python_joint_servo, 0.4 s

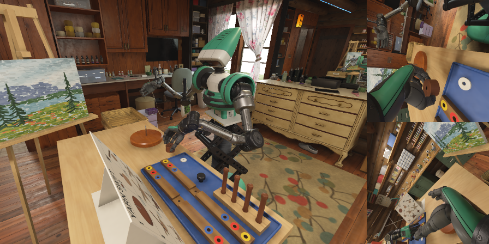R joints 19 41 5 125 -92 54 -107, 482 -135 288, 3 100 -3, 98 -3 -21, 96, tips 15 -12 123, 21 106 124, 4 106 125, -13 107 122, -28 104 102. L joints 19 44 6 110 85 -88 -90, 480 279 78, 49 -7 -87, 16 99 1, 41, tips 15 -20 124, 21 -76 126, 4 -76 125, -12 -70 122, -27 -72 109. Torso joints 232. Base. Camera 707 1015 536, -34 -86 -39, -93 37 1
right.servo_j([0.337, 0.720, 0.092, 2.184, -1.606, 0.948, -1.874])
right.gripper.move(0.096)
right.move_thumb(0.015, -0.012, 0.123)
right.move_index(0.021, 0.106, 0.124)
right.move_middle(0.004, 0.106, 0.125)
right.move_ring(-0.013, 0.107, 0.122)
right.move_little(-0.028, 0.104, 0.102)
left.servo_j([0.324, 0.772, 0.104, 1.913, 1.477, -1.540, -1.575])
left.gripper.move(0.041)
left.move_thumb(0.015, -0.020, 0.124)
left.move_index(0.021, -0.076, 0.126)
left.move_middle(0.004, -0.076, 0.125)
left.move_ring(-0.012, -0.070, 0.122)
left.move_little(-0.027, -0.072, 0.109)
torso.move(0.232)
base.move(0.000, 0.000, 0.000)

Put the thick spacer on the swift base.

right.servo_j([0.337, 0.720, 0.093, 2.184, -1.605, 0.948, -1.875])
left.servo_j([0.570, 0.664, -0.175, 1.940, 1.335, -1.497, -1.351])
left.gripper.move(0.026)
left.move_thumb(0.016, -0.038, 0.120)
left.move_index(0.021, -0.063, 0.123)
left.move_middle(0.005, -0.071, 0.124)
left.move_ring(-0.012, -0.071, 0.122)
